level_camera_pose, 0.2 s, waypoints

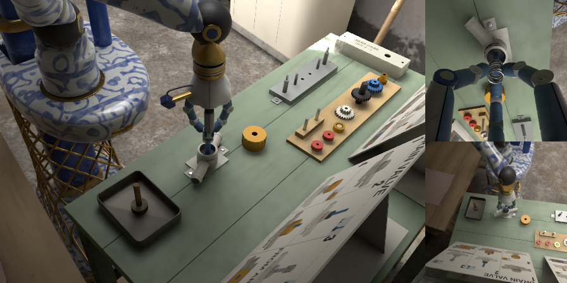R 10 611 638, 1 100 1, -3 -1 100, 19, tips 0 -18 146, 15 9 146, -15 8 147. Camera 717, 2 71 70, 100 -3 0
R503653409501600501497499600019t500500500i500500500m500500500

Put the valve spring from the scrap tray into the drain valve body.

R503659409502600501497499600005t500504498i493497497m507496497
